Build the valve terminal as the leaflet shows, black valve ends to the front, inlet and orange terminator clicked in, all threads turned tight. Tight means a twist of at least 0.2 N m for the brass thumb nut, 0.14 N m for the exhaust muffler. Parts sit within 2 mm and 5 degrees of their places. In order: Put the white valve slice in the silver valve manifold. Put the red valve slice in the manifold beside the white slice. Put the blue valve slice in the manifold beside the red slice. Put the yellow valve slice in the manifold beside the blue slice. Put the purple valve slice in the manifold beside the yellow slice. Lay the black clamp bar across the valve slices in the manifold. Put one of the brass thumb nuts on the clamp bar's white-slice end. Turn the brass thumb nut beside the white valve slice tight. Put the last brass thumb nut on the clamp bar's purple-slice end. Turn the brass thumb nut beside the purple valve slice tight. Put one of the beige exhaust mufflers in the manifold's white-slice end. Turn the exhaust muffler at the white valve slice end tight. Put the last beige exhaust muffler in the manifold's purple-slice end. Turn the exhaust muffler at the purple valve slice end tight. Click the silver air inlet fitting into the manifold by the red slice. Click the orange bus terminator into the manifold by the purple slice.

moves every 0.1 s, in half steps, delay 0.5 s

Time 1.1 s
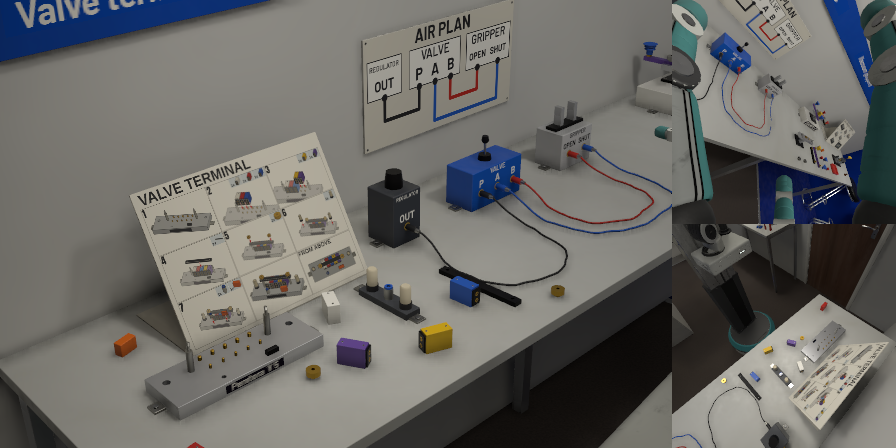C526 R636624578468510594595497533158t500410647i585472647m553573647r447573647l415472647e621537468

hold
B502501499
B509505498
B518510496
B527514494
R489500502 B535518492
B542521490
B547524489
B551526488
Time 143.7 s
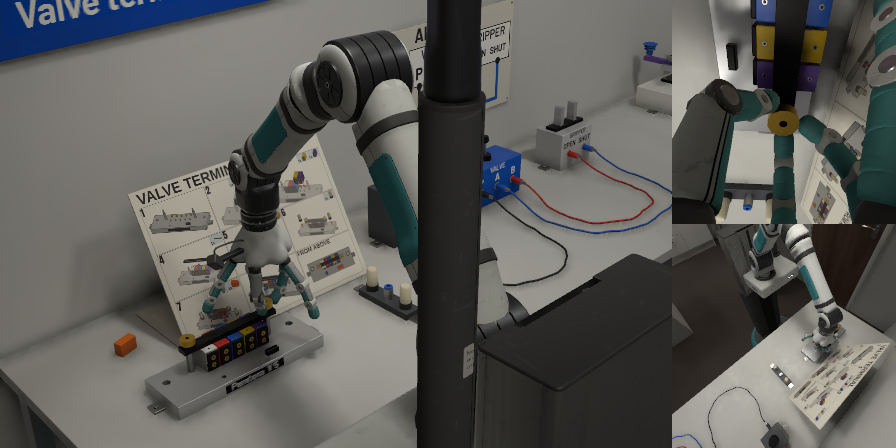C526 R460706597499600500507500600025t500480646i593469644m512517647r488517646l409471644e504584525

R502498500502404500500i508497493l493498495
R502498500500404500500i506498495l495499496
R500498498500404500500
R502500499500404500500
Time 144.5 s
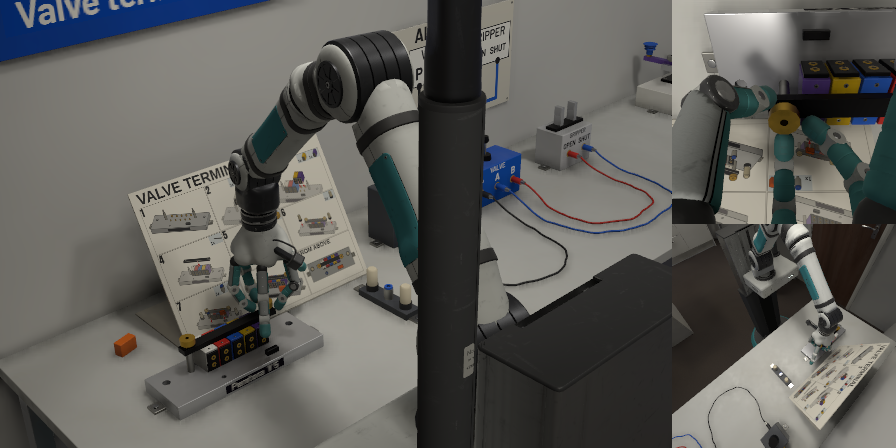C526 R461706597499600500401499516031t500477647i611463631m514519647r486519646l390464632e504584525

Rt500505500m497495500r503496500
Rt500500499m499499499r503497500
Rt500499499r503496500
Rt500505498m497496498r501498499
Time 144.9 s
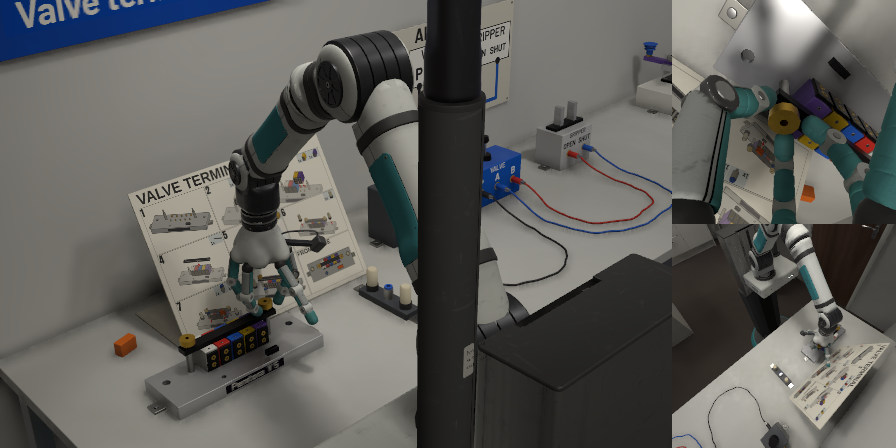C526 R461706597499600500413499450030t500477647i612463629m514519647r486519646l388464630e504584525

R502498500500518500500t500510496i496502504m495493497r503496497l504501503
R502498500500558500500i494502505l506502505
R502498499500586500500i494502505l506502505
R500498498500596500500t500509496i494502505m495492496r503495497l506502505
R500498498498598501500t500510495i494502505m494492495r503494496l506502505
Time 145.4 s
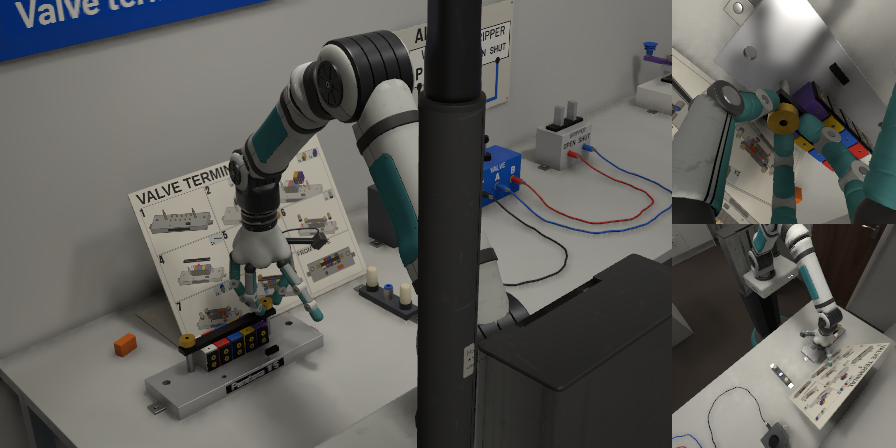C526 R461706597499600500415499447023t500480647i612463629m511516647r489515647l388464630e504584525

R502498499498596501500t500511495i494502505m494491495r504493496l506502504
R502498500500596500500i494502504l506502504
R502498499500596500500i494502504m495491495l507502504
R502498499500598500500l507502504
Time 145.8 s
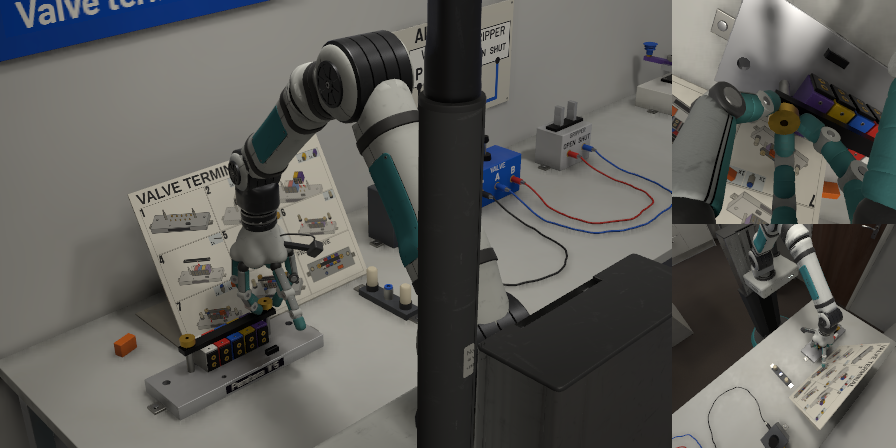C526 R461706597499600500402499481021t500482647i607465634m511515647r490515646l393465634e504584525

R502498499500598500500i495502503l507502504
R500498498500596502500l506502503
R500498498500596502500l505502503
R502498500498598500500i497501501
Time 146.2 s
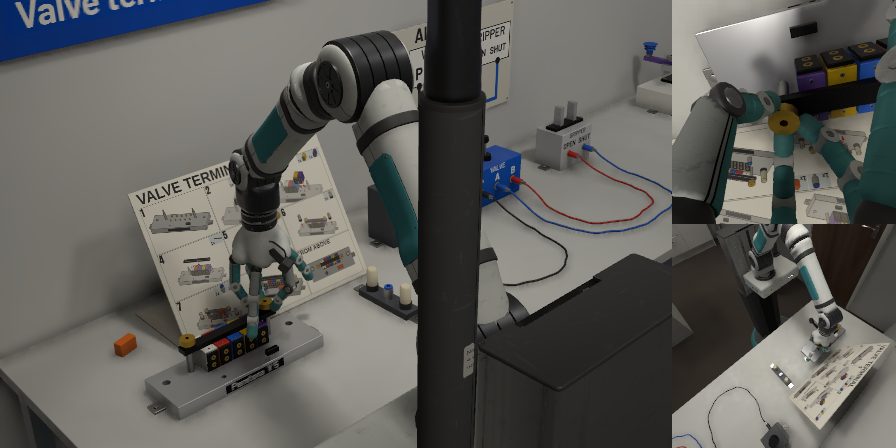C526 R461706597499600500415499552020t500482647i601467639m511515647r489514646l400468639e504584525

R502498500498596500500
R502498499500596500500i497501501
R502498499500598500500i497501501l501500500
R500498498500578502500t500506497i499500501m497495497r502496498
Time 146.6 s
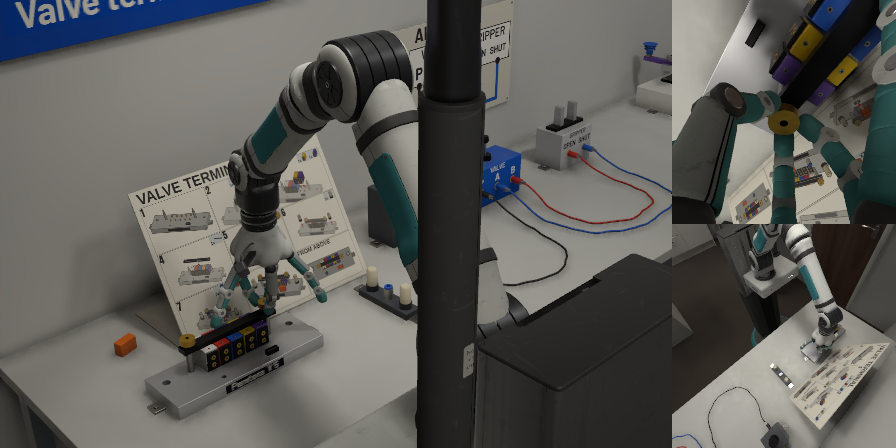C526 R461706597499600500472499596020t500482647i595469643m511515647r489515646l407470643e504584525

R500498500500540502500t500501500i501500500m500499500r500499500l499500500
R500498500500492500500t500499500m500501500r499500500l499500500
R500498500502442500500t500499500r499500500
R500500498502412500500t500499499m501500499r500501499
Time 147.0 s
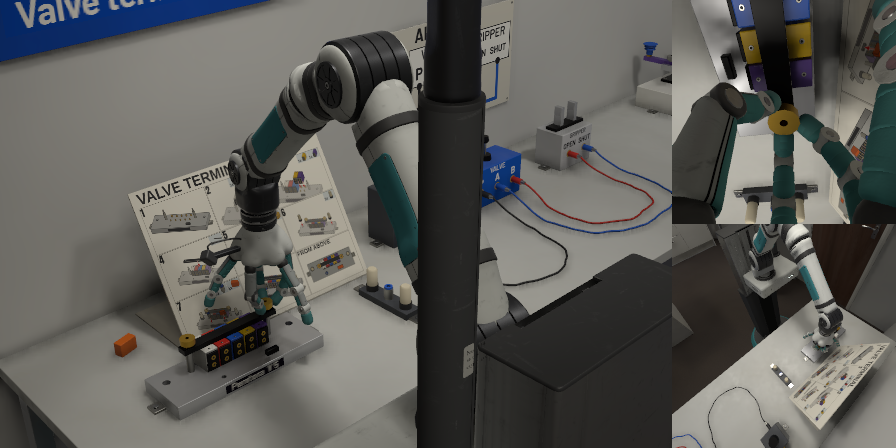C526 R461706597500600500544500590020t500482647i592470644m511515647r489515646l410471645e503584525

R502498499500404500500t500499500m501501500
R502498499500404500500t500496500m503504500r499504499
R502498499502404500500t500496500r499504499
R502498499502404500500i502499499r498503500l499499499
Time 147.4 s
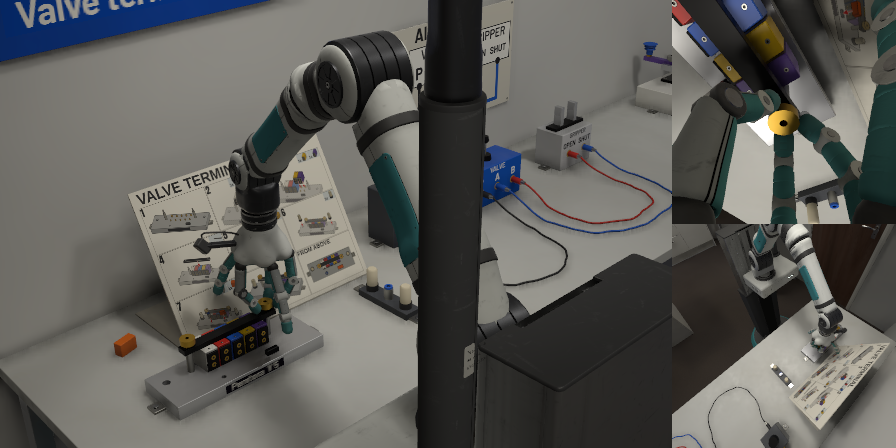C526 R461706597499600500569501572023t500481648i592471644m511516648r488515647l410471645e503585525

R502498499500402500500i511496493m501501500r499501501l488496493
R502498500500402498500i515495490l483494489
R502498500502404499500i515495489l483494488
R502498499502404500500i511496491l488496491
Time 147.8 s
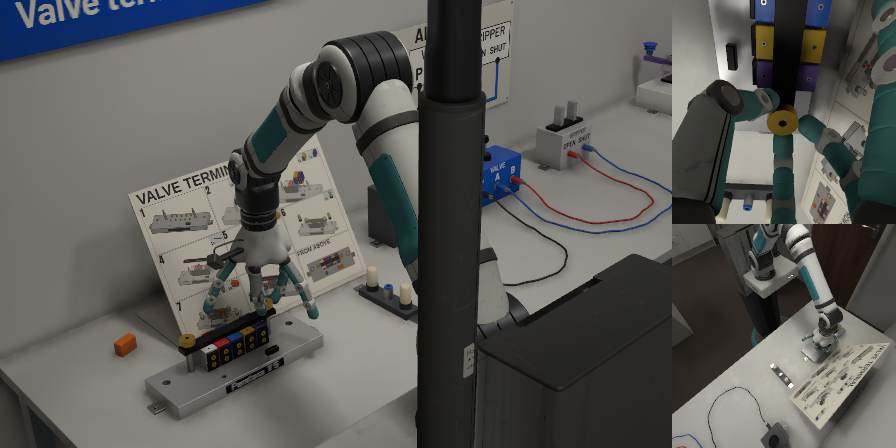C526 R460706597499600500507500600026t500479647i592471644m512517647r487517646l410471645e504585525

R502498499500404500500i507497494l492498494
R502498499500404500500i505498496
R502500499500404500500l498499498
R502500499502402500500
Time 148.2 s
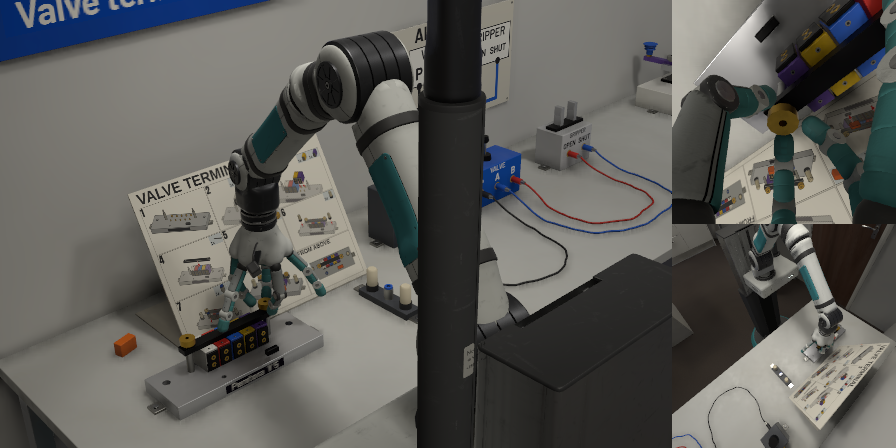C526 R460706597499600500438500578032t500476647i600468639m514520647r486520647l401468640e503585525

R502498500502402500500
R502496499500422500500t500504500m498496500r502497500l499500499
R502498499500462500500t500506500m497495500r503496500
Rm497495500r503496500
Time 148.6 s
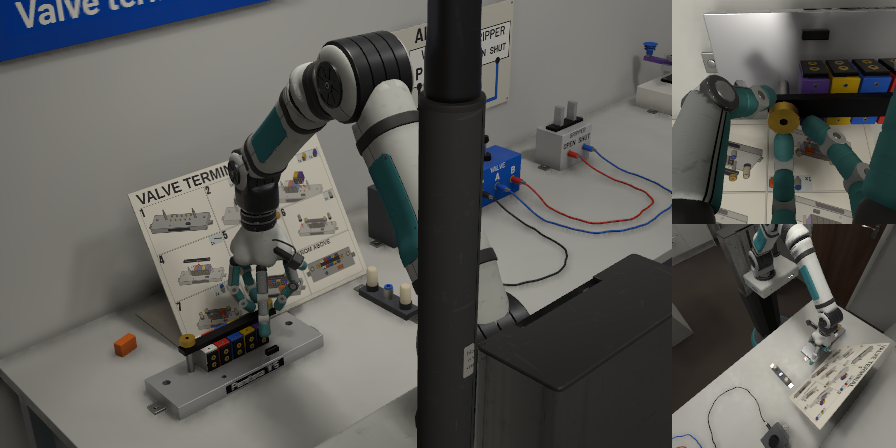C526 R461706597499600500401499517032t500476647i612463630m514520647r486519647l388464630e503584525

Rt500506500m496494499r503496500
Rt500500499m496494499r503496500
R500498498500500500500t500503498m498497498r502498499
Rt500507496i498501501m496495496r503496497l500500499
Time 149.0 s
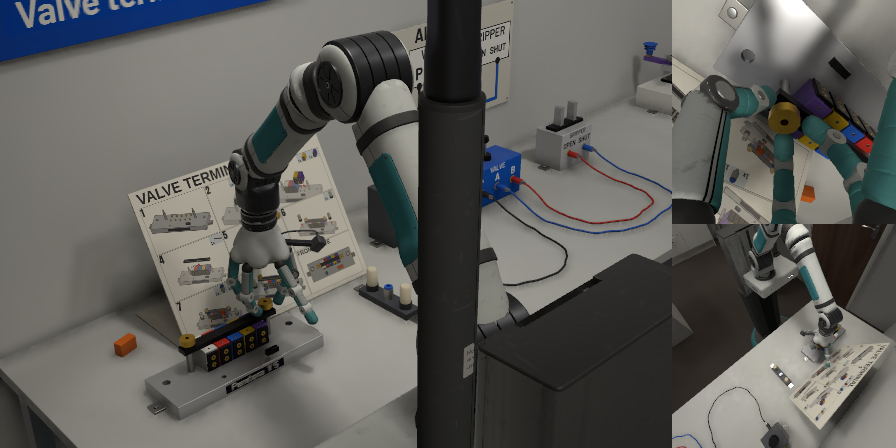C526 R461706597499600500415499448029t500478647i613463629m513518647r486518647l388464630e504584525

R502500500500518500500t500512494i495502504m495493495r505494495l503501503
R502498500500558500500t500513494i494502505r505493495l506502505
R502498500500586500500i494502505m494493495l506502505
R500498498500596500500t500511495i494502505l506502505
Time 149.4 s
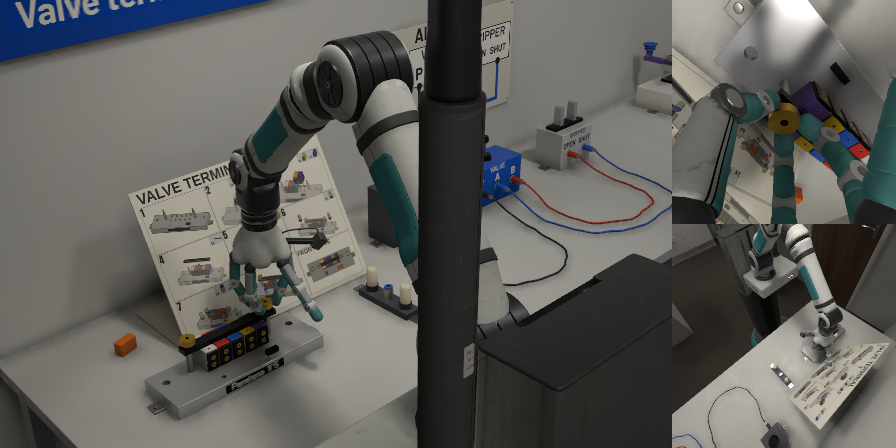C526 R461706597499600500415499447022t500481648i613463629m511515648r488516648l389464631e504584525

R500496498500596502500i494502505m493493495r503492496l506502504
R500496498500596502500i494502504l504501503
R502498499498598500500i494502504
R500498498498598500500i494502504
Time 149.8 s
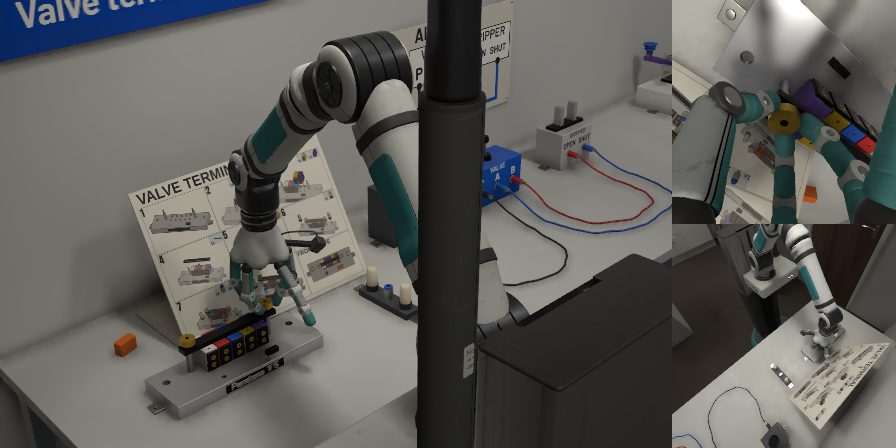C526 R461707597499600500406499465020t500482647i609465633m511514647r490515646l393465634e503585525

R500498500500596500500i493502504
R502496500500596502500i493502504
R502496499500596502500
R500498498500598500500t500511494i496501502
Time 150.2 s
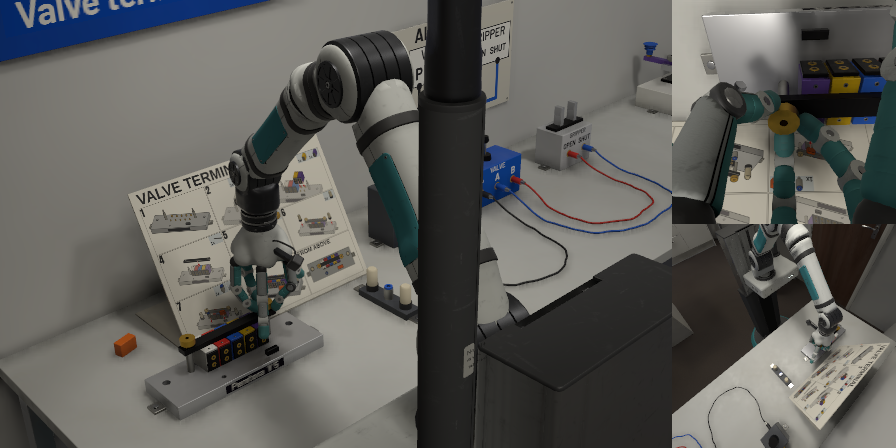C526 R461707597499600500410499544020t500482647i601467639m511514647r489515646l401468641e503585525

R500498498500598500500
R500496498500596500500
R502496500500596502500i498501501m495493496
R502498500500596502500
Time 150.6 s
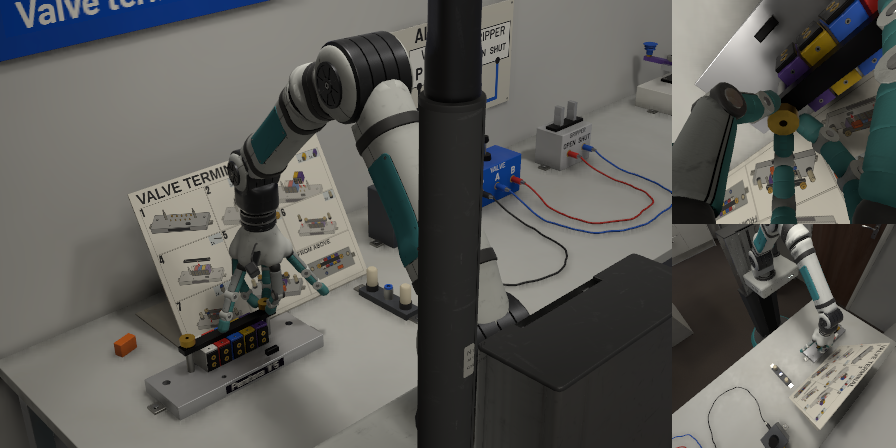C526 R461707597499600500455500589020t500482647i594469643m510514647r489515646l400467640e503585525

R500496498500578500500t500506498i499500500m497496498r503495498
R500498498500540500500t500501500i501500500m500499500r500499500
R500498498500492500500t500499500m500500499r499500500
R500498498500444500500m500501499r500500499
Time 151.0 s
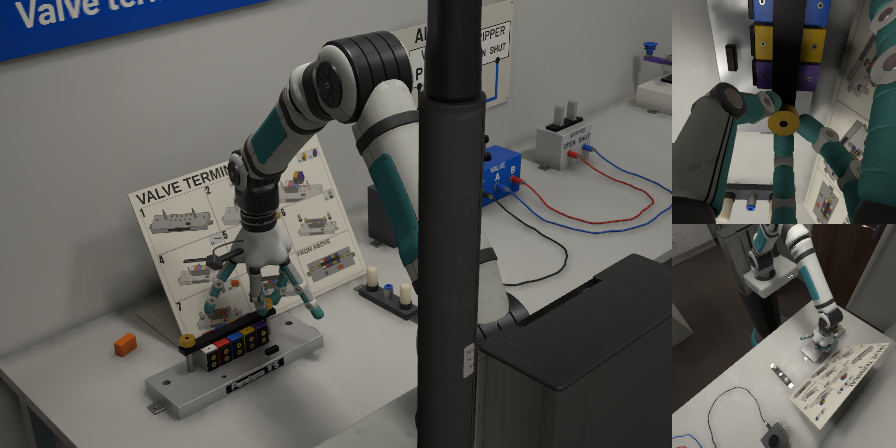C526 R461707597500600500527500596020t500482647i590470645m510515647r489515647l400467640e503585525

R502498499500414500500t500499499m501501499r500501499
R502498499500404500500r500501500
R502498499502402500500t500496500m503502500r498504500
R502500499502402500500t500496500r498503500
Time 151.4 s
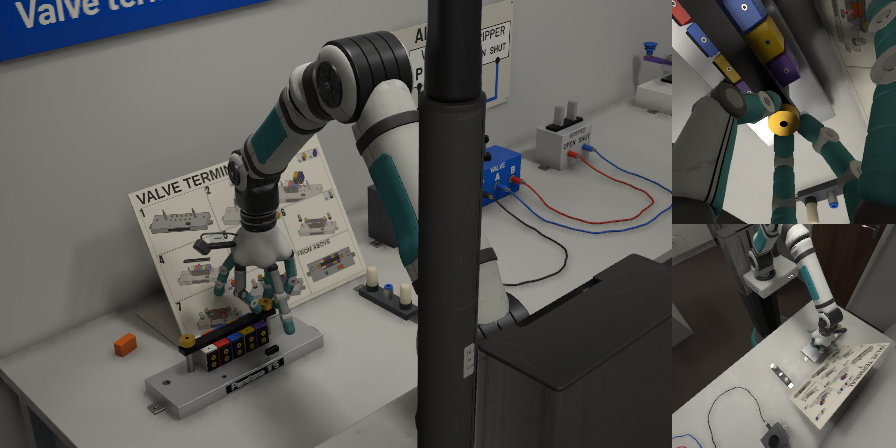C526 R461707597499600500573500569021t500482647i589471645m510515647r488516647l400467640e503585525

R502498499500404500500i503499498m502503500l498500499
R502498500500404500500i511496493m501501500r499500500l494498495
R502498500500404500500i512496492r500499500l492497493
R502498499502404500500i513496491l494498495
